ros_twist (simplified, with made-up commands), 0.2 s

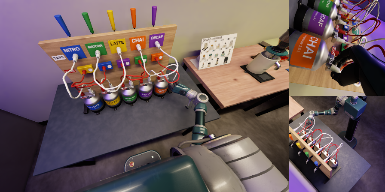R 528 -362 173, 98 -7 -17, 11 96 24, 11, tips 15 35 124, 24 61 125, 6 61 125, -10 43 56, -22 42 51. Base. Head -16 56. Camera 120 -24 719, 54 -15 -83, -28 -96 0

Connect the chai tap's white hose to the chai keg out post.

twist: {linear: {x: 0.118, y: 0.042, z: 0.146}, angular: {x: -0.69, y: -0.21, z: 0.16}}
gripper: {position: 0.001}
thumb: {thumb_x: 0.000, thumb_y: 0.000, thumb_z: 0.000}
index: {index_x: 0.000, index_y: 0.000, index_z: 0.000}
middle: {middle_x: 0.000, middle_y: 0.000, middle_z: 0.000}
ring: {ring_x: 0.000, ring_y: 0.000, ring_z: 0.000}
little: {little_x: 0.000, little_y: 0.000, little_z: 0.000}
cmd_vel: {linear: {x: 0.000, y: 0.000}, angular: {z: 0.00}}
head: {pan: 0.00, tilt: 0.00}
